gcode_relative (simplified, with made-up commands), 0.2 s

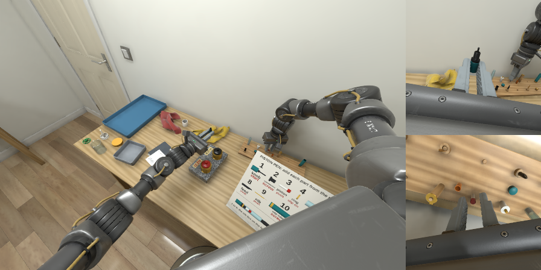R 491 -558 44, 0 0 -100, 36 93 0, 22. L 598 -237 194, 43 -90 0, -90 -43 0, 12. Base. Head -20 48. Camera 124 -27 749, 63 -23 -74, -34 -94 0

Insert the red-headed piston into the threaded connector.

T1 G91 G1 X0.1 Y-0.3 Z-0.5 A0.0 B0.0 C0.0 S2.2
T2 G91 G1 X0.0 Y0.0 Z0.0 A0.0 B0.0 C0.0 S0.3
